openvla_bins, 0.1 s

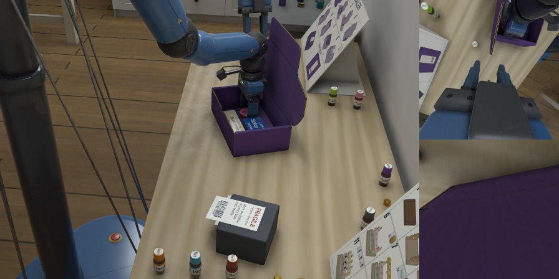R 118 -82 1553, -3 81 58, 24 57 -79, 57. L 143 -318 1580, 6 96 28, -97 13 -21, 41. Base. Camera 851, 2 -81 -58

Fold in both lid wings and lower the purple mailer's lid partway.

128 126 126 128 128 128 171 128 128 128 128 128 128 110 128 128 128
